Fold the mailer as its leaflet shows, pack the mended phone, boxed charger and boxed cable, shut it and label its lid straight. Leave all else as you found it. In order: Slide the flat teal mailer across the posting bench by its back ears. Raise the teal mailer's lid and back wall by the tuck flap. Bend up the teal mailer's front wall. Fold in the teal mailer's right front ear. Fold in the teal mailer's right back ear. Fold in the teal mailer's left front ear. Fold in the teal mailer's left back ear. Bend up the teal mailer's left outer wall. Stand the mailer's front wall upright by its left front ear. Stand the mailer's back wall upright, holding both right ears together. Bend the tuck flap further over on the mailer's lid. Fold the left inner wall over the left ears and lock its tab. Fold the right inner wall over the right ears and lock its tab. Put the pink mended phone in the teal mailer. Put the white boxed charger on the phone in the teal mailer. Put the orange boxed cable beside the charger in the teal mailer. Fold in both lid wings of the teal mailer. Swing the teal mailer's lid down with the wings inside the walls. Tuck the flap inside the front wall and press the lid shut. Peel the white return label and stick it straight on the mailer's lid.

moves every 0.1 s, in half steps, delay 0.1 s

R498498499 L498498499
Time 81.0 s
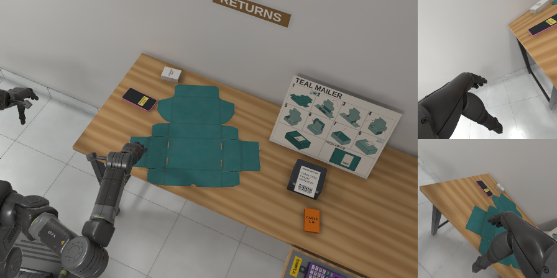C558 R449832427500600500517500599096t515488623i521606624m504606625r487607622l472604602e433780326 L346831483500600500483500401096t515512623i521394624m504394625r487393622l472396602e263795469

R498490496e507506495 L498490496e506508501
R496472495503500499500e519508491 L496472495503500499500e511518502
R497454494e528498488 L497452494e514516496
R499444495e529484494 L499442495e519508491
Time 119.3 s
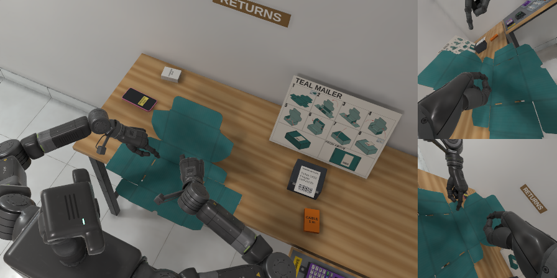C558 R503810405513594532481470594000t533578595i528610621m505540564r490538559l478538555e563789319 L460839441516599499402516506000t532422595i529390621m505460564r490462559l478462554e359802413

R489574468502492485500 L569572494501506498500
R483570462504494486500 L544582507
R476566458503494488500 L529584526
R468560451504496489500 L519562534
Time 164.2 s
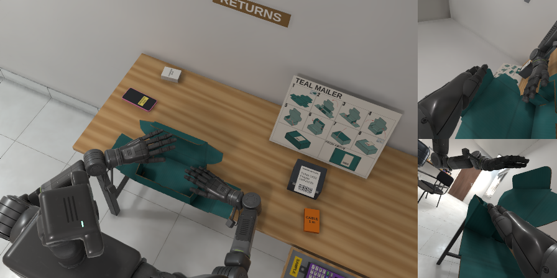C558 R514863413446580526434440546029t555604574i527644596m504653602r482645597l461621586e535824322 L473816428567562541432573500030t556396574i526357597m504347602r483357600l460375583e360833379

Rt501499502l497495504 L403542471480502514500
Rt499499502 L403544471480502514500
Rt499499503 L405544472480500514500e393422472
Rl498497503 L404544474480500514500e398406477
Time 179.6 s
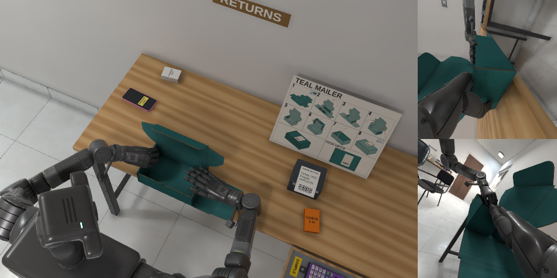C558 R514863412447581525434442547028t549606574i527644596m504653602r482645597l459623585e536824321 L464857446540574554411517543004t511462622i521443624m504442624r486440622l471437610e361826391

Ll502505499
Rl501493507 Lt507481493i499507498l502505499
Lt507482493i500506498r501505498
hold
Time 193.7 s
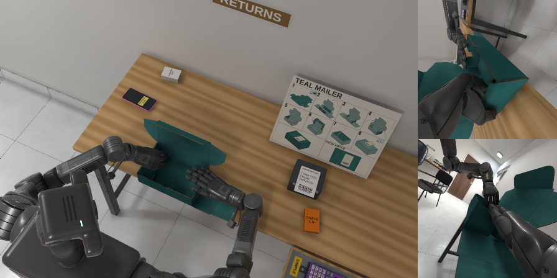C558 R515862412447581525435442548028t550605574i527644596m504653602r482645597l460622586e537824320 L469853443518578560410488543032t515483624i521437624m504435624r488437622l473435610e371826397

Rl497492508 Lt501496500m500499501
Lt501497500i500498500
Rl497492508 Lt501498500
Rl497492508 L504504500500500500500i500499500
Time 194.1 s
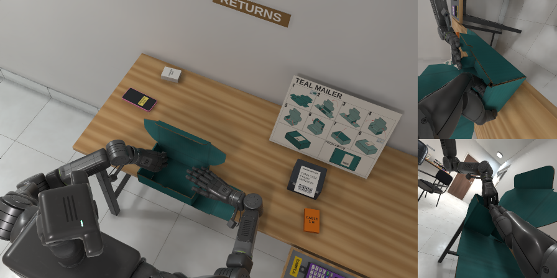C558 R515862412447581526435442548028t550605574i527644596m504653602r482645597l460623585e537824320 L469854443515576564411482542034t515484624i521435625m504435625r488439622l473437610e373826396

Lt500498500m500499500
Rt501499501 Li500499501
Rl498492508
L501502503t501492499i500501500m500501499
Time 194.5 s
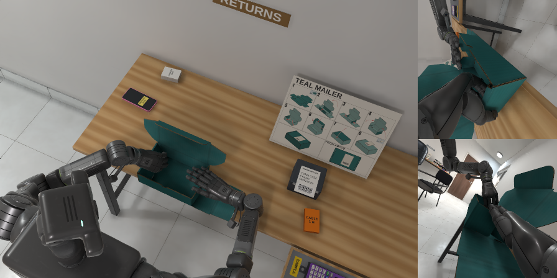C558 R515862412447581526435442548028t550605574i527644596m504653602r482645597l460623585e537824320 L470854443515575564411482542037t515486625i521434625m504434625r488439622l473437610e373826396

Lt502480497i500507498m500504499
L500502504t503471493i499512496m500506497
L498502503t503472493i499512496
L501500503499502502500t503470492i499512497m500507499r500503500l499503500
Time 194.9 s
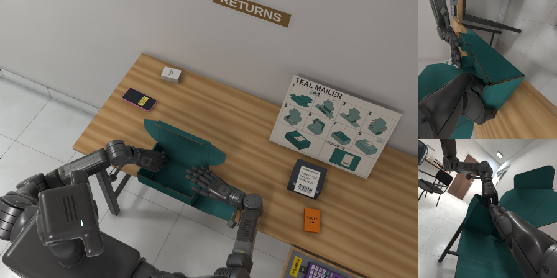C558 R515862412447581526435442548028t550605574i527644596m504653602r482645597l460623585e537824320 L469854444515575564411482542024t516478624i521440624m504439623r488439622l473437610e372826396

Rt501499501 L502500501i500511497m500506499r500504500l499504500
L502500501t502480494i500511497m500506500r500505500l500505500
Rl498492507 Lt502481494i500512496m500506499r500505500l500505500
L499502502t502480493i499514495m500506499r500505500l500505500
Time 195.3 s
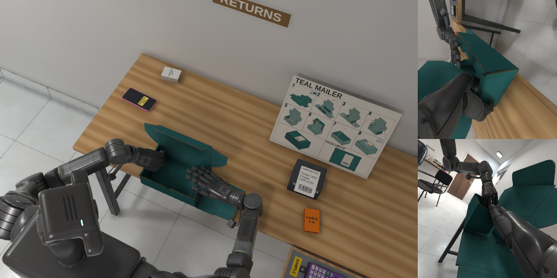C558 R515863412446581525435442549028t549606574i527644596m504653602r482645597l460623585e537824320 L468854444515576564411482542005t516466622i521446623m504446622r488443622l472441610e372826397

L499502502501500503500t502477491i499516494m500506498r500505499l500505500
Rl498492507 L498502503t503475490i499517493m500507498r500504499l500504500
L497502505i499519493m500508498r500504500l500504500
L494502506t503474489i497519492
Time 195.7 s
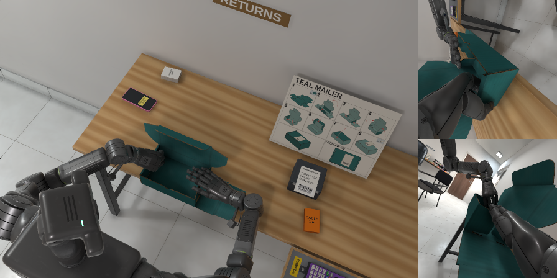C558 R516863412446581525435442549028t549606574i527644596m504653602r482645597l460621586e537824320 L468854444515575564412481543004t517466623i523446624m504448623r488449621l472447610e372826397

Rl498492507 L492504507t502475490i497517493
L490504508501500503500t501479492i498515494r501505498
Rt502499502l498493507 L488506509t500483494i495513494m501505497
L485508510t497487496i492511495m501503498r500503499
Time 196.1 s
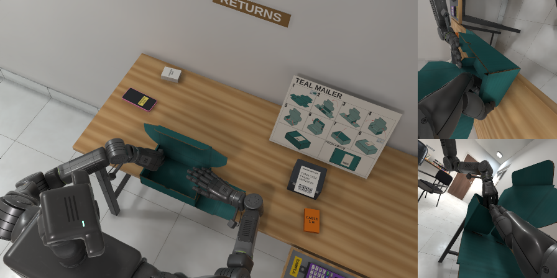C558 R516863412446581525435442549028t549606574i527644596m504653602r482645597l460621587e537824320 L468853444515575564412481543004t519466623i526447625m503449624r488451622l472449610e371825397

Lt497491497i496510496r500502499
Rt501498502l499494506 L487504511t499493498i499509497
Rt502498502l499494506 L488504512501498503500
Li499511496
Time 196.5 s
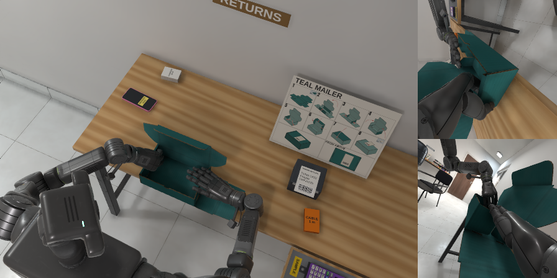C558 R516863412446581525435442549027t549606574i527644596m504653602r482645597l461622586e537824320 L467854444515575564412481543005t516467623i522446626m504448624r487450622l472449610e371825397

Rt502498502l498494506 Lt500492498
Rl498495506 Lt500491498i498512495
Rt502498502 Lt500490497m500505497
Rl498494506 L492508509
Rl498491509 L492512509t500491497i500511495
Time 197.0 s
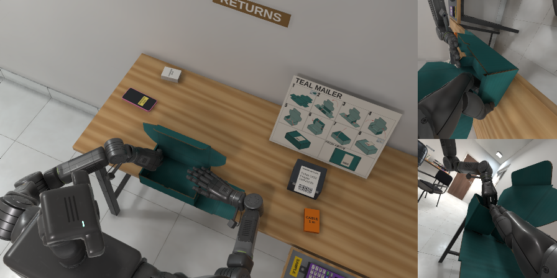C558 R516863412446581525435442549028t548606574i527644596m504653602r482645597l461624584e537824320 L467854444514575564412480543005t516467624i520446626m504448624r487451622l472449610e371825397

L492516509
Rt502499502l498495505 L492522509t501489497m501505498r501503498
Rl497495505 L490522508t501487496i499512495m501506497
Lt501484495i499512495
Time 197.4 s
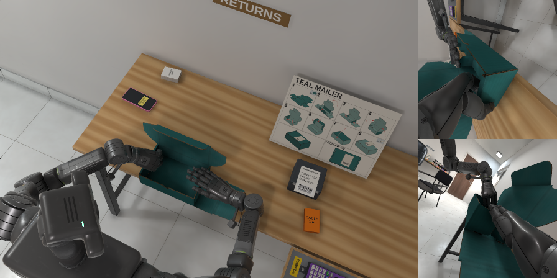C558 R516863412446581525435442549028t549606575i527644596m504653602r482645597l461623586e537824320 L467854444515575565412480543004t515467624i521447625m504449623r487451622l472449610e371825397

Rt501498501 Lt502484495r500501499
Rt504497501l498495505
Rt506497501
Rt505498502 L489520510497500501500
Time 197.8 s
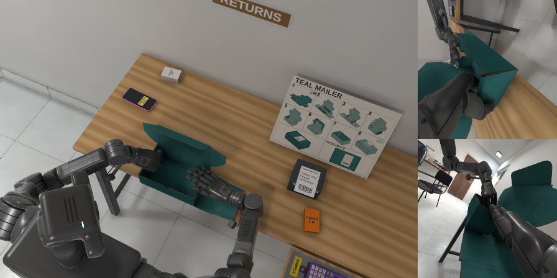C558 R516863412446581525435442549027t548606574i527644596m504653602r482645597l460623585e537824320 L467855444515575565412481543004t515468624i521448624m504449623r487451621l472449610e371825397

Rt504498502l498494506 L488522509491498488500
Rl497494506 L487524511485498475500t502483494i499509497m500502500
Rt505497502 L485526510481498468500e467510474
L484530512481496468500
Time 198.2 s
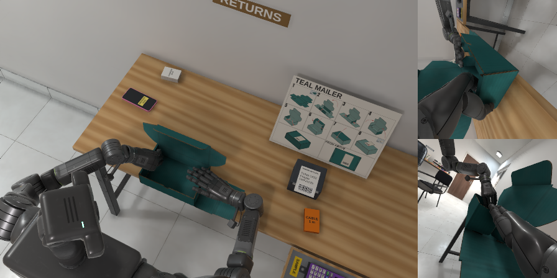C558 R516863412446581525435442549028t550606574i527644596m504653602r482645597l461623585e537824321 L467855444522576562410491543004t514468624i521448624m504449623r487450621l472449610e368826395

Rt505497502 L487532511482496471500t503485496i499508497r501503499l501501499
Rt505496502 L487534514484496477500t504486496i499507497l501503499
Rt505496502 L488540512t505487496
Rt504497502 L490542513493496496500t505488497i500505498m501503499r501505498
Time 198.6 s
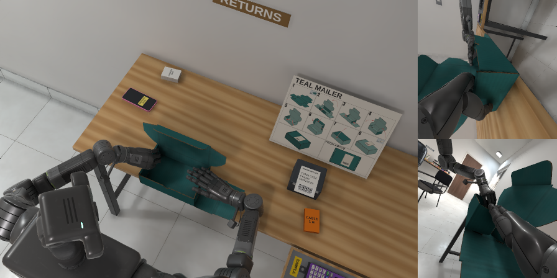C558 R516863412446581524435442549028t551605574i527644596m504653602r482645597l460623585e537824321 L467856444538575554411514542004t511467623i520449625m504447625r487446623l470444611e363827391

Rt505497502 L490546513
L488542512t506487497i500505498
Rt504498503 L489538510
Rt502498503
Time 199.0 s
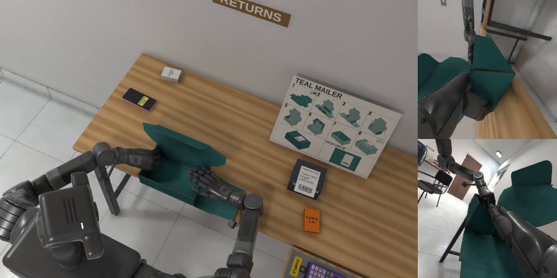C558 R516863412446581524435442549029t551605574i527644596m504653602r482645597l460623585e537823321 L467858444540574554411517542005t510468623i521449624m504447625r487446623l469443611e363828390

Rt500499503
Rt501498502
Lt506488497r501505498l503505498
Rt501498502l498494506 L488526512t503494499i500502499m500501499r500502499l502503499
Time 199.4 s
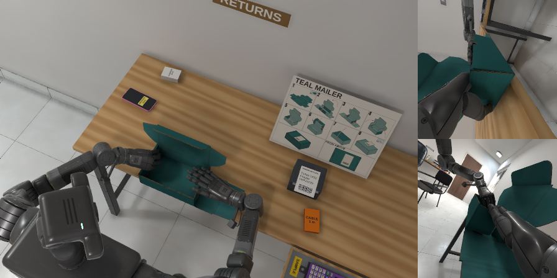C558 R516863412446581524435442549028t551605575i527644596m504653602r482645597l460623585e537824321 L467858444539575554411517542005t510468623i520449624m505447625r487446623l469444611e363828390

Rt500499502 L489514510t500501500i500499500m500499500r500499500l500499500
Rt500499502 L489504510496500502500i500499500m500499500
Rt500499502l498494506 L493496508495500504500t500502500i500499500m500499500r500499500l501499500
Rt500499502l498494506 L497492505493498508500t500503500i500499500m500498500r500499499l500498500
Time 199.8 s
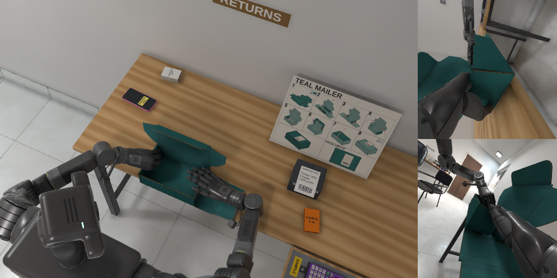C558 R516863412446581525435442549028t550606574i527644596m504653602r482645597l460623585e537824321 L467858444538576553410516541008t509469623i520447625m504445625r486444623l469441611e363827391

L502492501491498511500t500505500i500497499m500497499r500497499l500497500
L504492498489500515500t503509501i500486500m500488500r501491499l502486499
L507492495489500515500t504513501i500476500m500484500r501483499l503483498
L508494493489500515500t504509501i500482500r501489499l502488498
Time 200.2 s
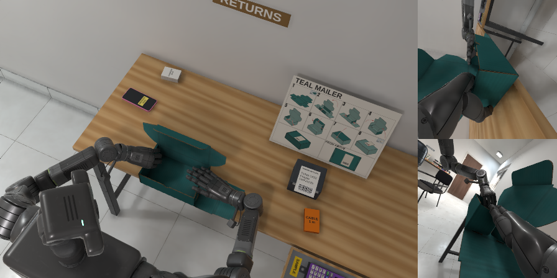C558 R515863412446581525435442549028t549606575i527644596m504653602r482645597l460623585e537824320 L466857444532581548409512540018t510474623i521442624m504441625r486440623l469436611e365826394

Rt502498502 L508494493489500515500t503504500i500492500m500492500r501490499l502494498
L508494493488500516500t502499500r500496500
Rt502498501 L510492494491500516500
Rt502499501 L507494495493500512500
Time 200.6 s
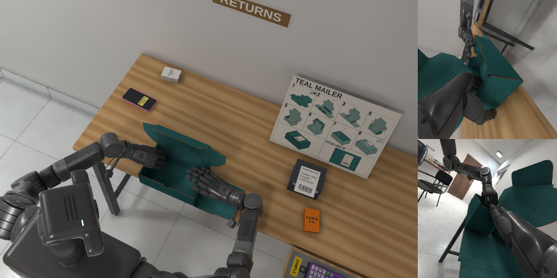C558 R515863412446581525435442549028t549606575i527644596m504653602r482645597l460623585e537824320 L468856442523588542408505540041t514482624i521425625m504426625r488426622l473423609e369825398

hold
hold
hold
hold
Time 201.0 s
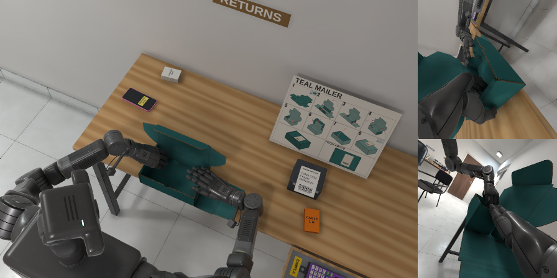C558 R516863412446581525435442549028t549606574i527644596m504653602r482645597l460623585e537824320 L468855441518590539408502540040t515481624i521425625m504426625r487425622l473423609e372824400

R498508496494500503500l498493507 L503502499497500505500t500504500i500496500m500496500r500496500l500496500
R496498495494500506500t502498501e505496496 L504502498494500510500t500510500i500491500m500490500r500491500l500491500
R491478488496502507500 L506500497490500513500t500515500i500486500m500485500r500486500l500490501
R489460475498502503500t504499500 L505498496490500513500t500514500i500487500m500486500r500487500l500491500
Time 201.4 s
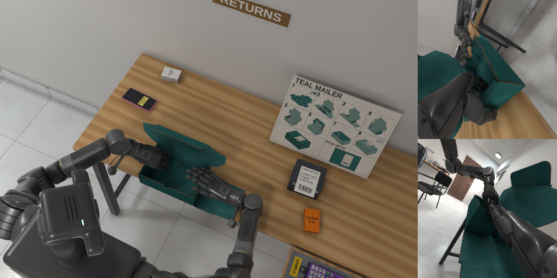C558 R515862412445580524436441549029t551605575i527644596m504653602r482645597l459620587e538824320 L469856441514592537408499540052t515487624i521419625m504420626r487419622l473416609e373823401

R494454443498510499500t503500499l500497503 L504500493492500514500l500495499
R504458414500518493500t503500499l502504496 L502500492492500514500l500495498
R514476392500526488500t502500499l502506494 L502498492492502514500
R521486385501530487500 L503498495492500514500
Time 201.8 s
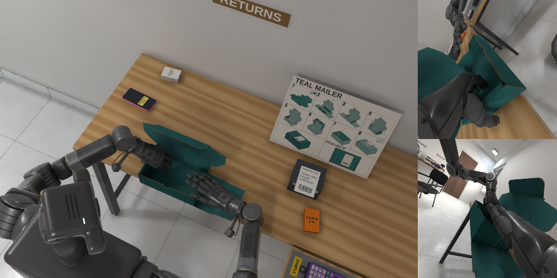C558 R515854400449581529439443555029t554604575i527644596m504653602r482645597l459618590e542823304 L469856440506595531409492540075t515498624i521409625m504408626r487408622l473411609e378821404

R525494382501532487500l500503497e514450341 L503502495493500512500
R524496384499532486500 L503502495493500512500
R517502399498532487500 L499504497495500509500
R511510414495532488500 L497508501496500507500
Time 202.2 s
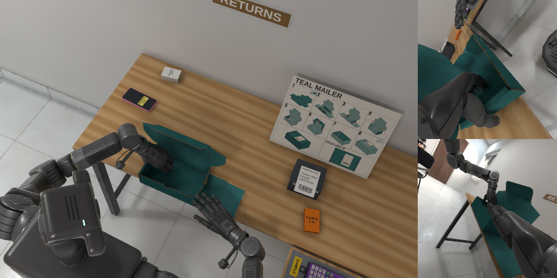C558 R521853377465585538448448568030t556604574i527644596m504653602r482645597l460623585e545814272 L470857438497597526410486541075t515498624i521409625m504408625r487408622l474410609e382819406

R503520439492534490500 L495512501
R497528461490534494500 L495512501498500503500
R493528480490528497500
R492526490490524497500e524462498 L497510501501500503500
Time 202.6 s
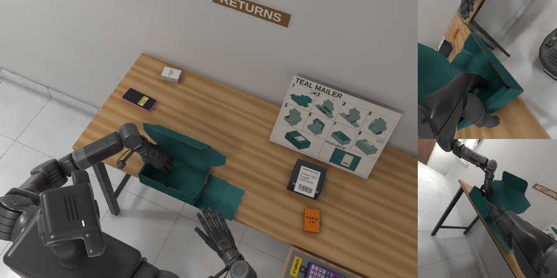C558 R522857366479589541463454581030t556604574i527644596m504653602r482645597l460623585e543804255 L469858438495597524410485541075t515498624i520408625m504408625r487408622l474410609e384819406

R493522496492520498500e533462510 Li501500501
R491520499494520499500e514484504 L496510502t501500500
R488520500494520499500
R489522498492522498500e420572467 Lt501499500i501499500
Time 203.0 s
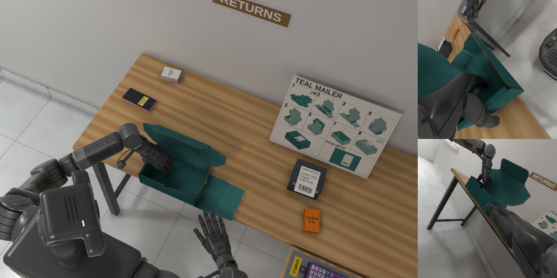C558 R521862365486591539474459588030t556604574i527644596m504653602r482645597l460623585e547798255 L470858438495597524410485541075t515499624i520409626m504408625r487408622l474410609e384819406

R491528495490526497500e387590464 Li501499500
R491532495489532496500e361598472 Ll499497499
R490538497487536495500e344594485
R489542496486540496500e338584500
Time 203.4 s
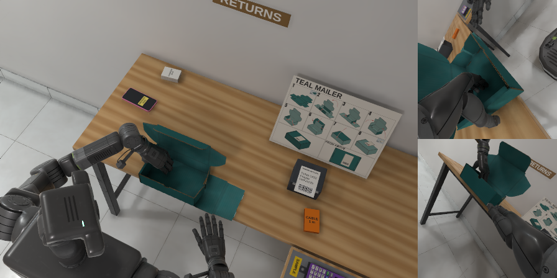C558 R519868363495594534491465593030t556604574i527644596m504653602r482645597l460623585e527814249 L469858438495597524410485541075t515498624i521409626m504408625r487408622l473409608e384819406

R489538496486538496500 Lt500500501i502499500
R492524498490524497500
R497508501
Lt499499500
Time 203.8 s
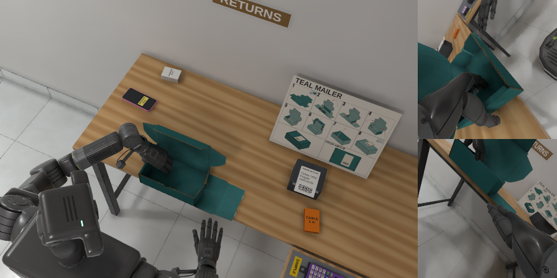C558 R518875362503596527511473596030t556604574i527644596m504653602r482645597l460623585e500827250 L469858439495597524410485541076t515499625i521407625m504408625r487408622l473407608e384819406

Lt500497500i500502500m500501500r500504500l500503501
Lt500490501i500506501m500503500r500505500
Lt501484500i500509500m500505499
Lt500489500i500507501m500503500l499500500
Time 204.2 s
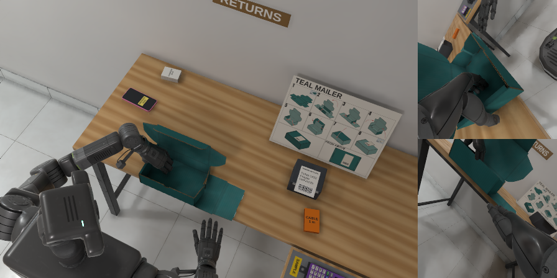C558 R518875362503596527511473596030t556604574i527644596m504653602r482645597l460623585e499827250 L469858438495597524410485541070t515494625i521408625m504410625r487412622l473412609e384819406

R500502504 Lt500495500i500506500r500502500l499501500
Lt500503500i500501500
Lt500505500i501500500m500499500
Lt500505500i501499500
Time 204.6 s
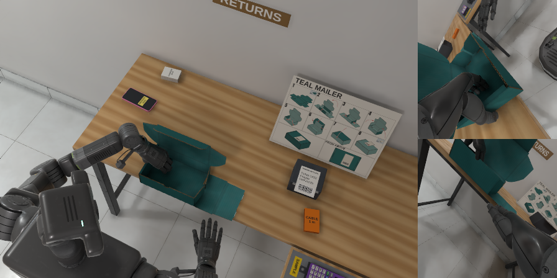C558 R518875362503596527511473596030t556604574i527644596m504653602r482645597l460623585e499828251 L469858438495597524410485541063t515490625i520412625m504412625r487414622l473416611e383819406

Lt500504500m500498500
Lt500504500i501498500
R505510512 Lt500503500
R511528525 Lt500502500
R518526533 Li501498500
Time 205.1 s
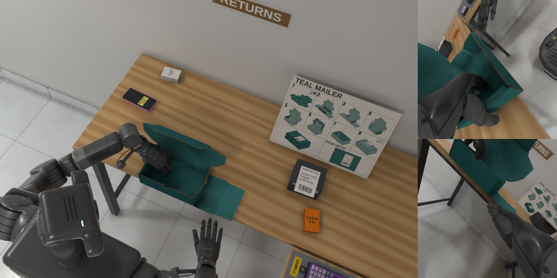C558 R518875363503596527511472596030t556604574i527644596m504653602r482645597l460623585e499828251 L469858438495597525410485541070t515496625i520412625m504410625r487414622l473416611e384819406

R524502535496498500500 Lt500501500
R529470526493490500500 Li501497500
R531442511490480501500
R532426500493472500500
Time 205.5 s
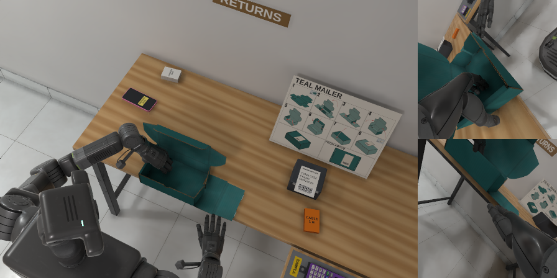C558 R522877369503597525508475596030t556604574i527644596m504653602r482645597l460623585e505831258 L469858439495597525410485541072t515498625i520412625m504410625r487414622l473416611e384819406

R532424500496464500500e625440501
R526432506499460502500m499503497e619434510 Li501498500
R519442516502458501500
R512454523505460503500
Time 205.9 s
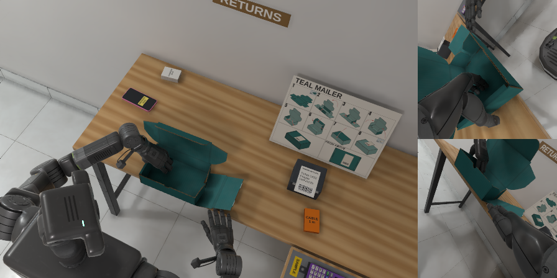C558 R528863369497598521485479597028t556604574i527644596m504650605r482645597l460623585e530820259 L469858439495597525410485541073t515498625i520411625m504410625r487414622l473416611e384819406

R507462527509460505500m500505494 Li501498500m500498500r500493500l499490497
R501468533510460506500
R497474537512460507500
R490478545512460507500m500502496
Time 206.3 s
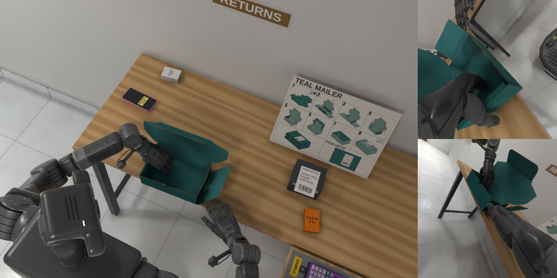C558 R530855373489597523459475588029t556604574i527644596m504652604r482645597l460623585e544811266 L470858439495597525410485541073t515498625i519411625m504409625r487409622l473409609e384819406

R481480552512460507500m500502496
R491480551509466505500m500503496
R515480546503478502500m500502498
R536480542500486500500m501502498
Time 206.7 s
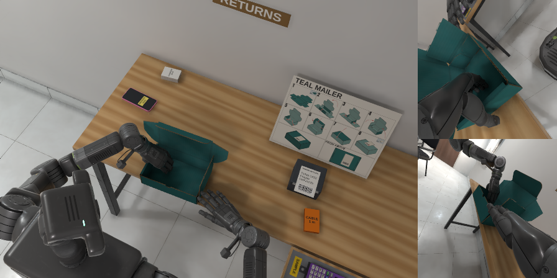C558 R528851383478594526439466572030t556604574i527644596m504654601r482645597l460623585e547815279 L470858439495597525410485541074t515498625i519411625m504408625r487408622l472406608e384819406

R543480541499490502500
R535484535500492500500
R518490517500496500500
hold
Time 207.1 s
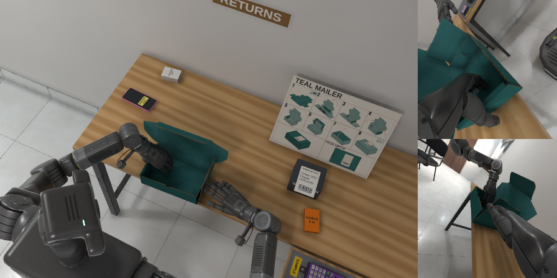C558 R535847391476594524433466566031t556604574i527644596m505655599r482645597l460623585e549816291 L470858439495597525410485541074t515498625i519411625m504408625r487408622l472406608e384819406

hold
Rm499500500
R499498502m500500501
Rm500499501
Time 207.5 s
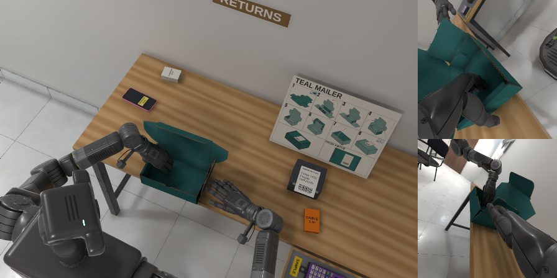C558 R536847391475594524433466566031t556604574i527644596m504655599r482645597l460623585e549816292 L470858439495597525410485541074t515498625i519411625m504408625r487408622l472406608e384819406

Rt503498501i500498502m500498502
Rt519481511i498490510m500494506r501498502
Rt521452530i496482518m500483514r502490510l502497504
Rt500424544i495473521m500467520r503481516l505493508
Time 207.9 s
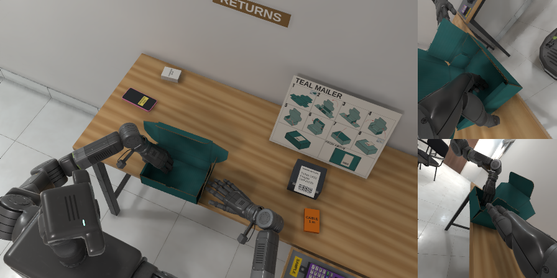C558 R536847391475594524433466566032t561600577i526641600m504653602r482645598l460623585e549816292 L470858439495597525410485541074t515498625i519411625m504408625r487408622l472406608e384819406

Rt457409540i496473518m500466517r504471519l509486513
Rt445428522i498482510m500476509r503479512l510485513
Ri499488505m500485504r502484507l507489509
Rt481480497i500495502m500488502r501490504l503495504
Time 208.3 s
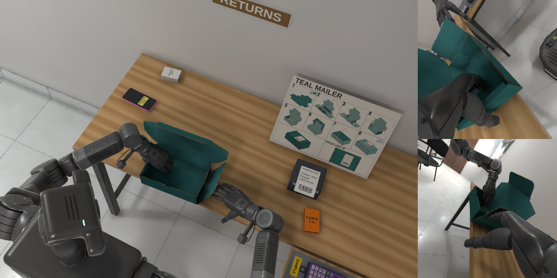C558 R536847391475594524433466566091t540507626i521611622m504616623r486617618l469610598e549816292 L470858439495597525410485541074t515498625i519411625m504408625r487408622l472406608e384819406

Rt493492498m500490502l501498502
Rt493496499
Rm500501500l501500500
hold
